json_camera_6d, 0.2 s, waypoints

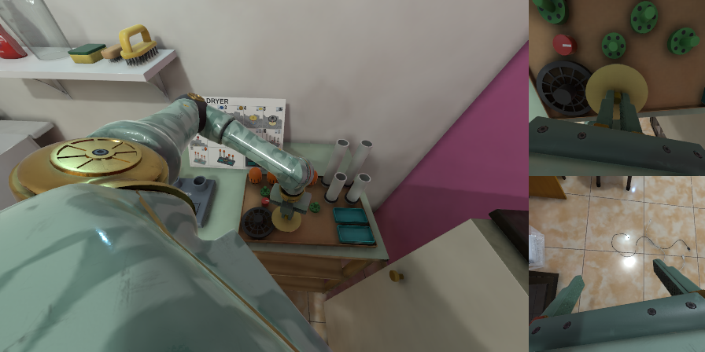R 52 997 311, -9 96 28, -96 -1 -27, 110. L 75 129 604, 0 66 75, 93 28 -25, 11. Base. Head 50 49. Camera 1390, 0 -66 -75
{"right": {"position": [0.052, 0.997, 0.311], "rotation": [0.254, 0.294, -0.921, -0.963, -0.008, -0.268], "gripper": 0.110}, "left": {"position": [0.075, 0.129, 0.604], "rotation": [0.371, -0.696, 0.615, 0.929, 0.277, -0.247], "gripper": 0.011}, "base": [0.000, 0.000, 0.000], "head": [0.867, 0.851]}

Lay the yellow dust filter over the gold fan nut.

{"right": {"position": [0.052, 0.997, 0.311], "rotation": [0.253, 0.294, -0.922, -0.964, -0.008, -0.267], "gripper": 0.110}, "left": {"position": [0.028, 0.107, 0.597], "rotation": [0.313, -0.708, 0.633, 0.950, 0.226, -0.217], "gripper": 0.000}, "base": [0.000, 0.000, 0.000], "head": [0.867, 0.851]}
